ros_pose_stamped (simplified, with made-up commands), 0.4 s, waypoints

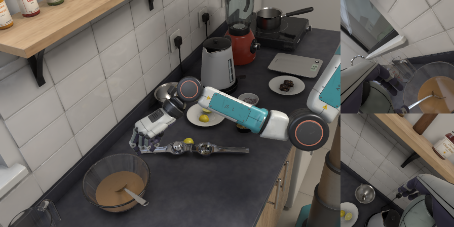R 445 79 528, 0 0 -100, 100 0 0, 93, tips 15 -10 122, 21 103 119, 4 105 123, -13 105 119, -28 102 98. L 504 581 213, 13 27 -95, -54 -79 -29, 28, tips 15 -26 122, 24 -69 123, 6 -69 123, -8 -31 78, -18 -32 70. Camera 7 1101 894, 47 -63 -62, -85 -52 -11
right_pose: {position: {x: 0.4446, y: 0.0786, z: 0.5283}, orientation: {x: -0.707, y: -0.707, z: 0.000, w: 0.000}}
right_gripper: {position: 0.0931}
right_thumb: {thumb_x: 0.0148, thumb_y: -0.0097, thumb_z: 0.1220}
right_index: {index_x: 0.0213, index_y: 0.1034, index_z: 0.1191}
right_middle: {middle_x: 0.0039, middle_y: 0.1051, middle_z: 0.1229}
right_ring: {ring_x: -0.0126, ring_y: 0.1054, ring_z: 0.1195}
right_little: {little_x: -0.0283, little_y: 0.1015, little_z: 0.0984}
left_pose: {position: {x: 0.5036, y: 0.5808, z: 0.2133}, orientation: {x: -0.945, y: 0.290, z: -0.025, w: 0.148}}
left_gripper: {position: 0.0280}
left_thumb: {thumb_x: 0.0151, thumb_y: -0.0259, thumb_z: 0.1217}
left_index: {index_x: 0.0236, index_y: -0.0691, index_z: 0.1228}
left_middle: {middle_x: 0.0061, middle_y: -0.0687, middle_z: 0.1231}
left_ring: {ring_x: -0.0084, ring_y: -0.0311, ring_z: 0.0781}
left_little: {little_x: -0.0178, little_y: -0.0322, little_z: 0.0699}

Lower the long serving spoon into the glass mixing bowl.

finished: true
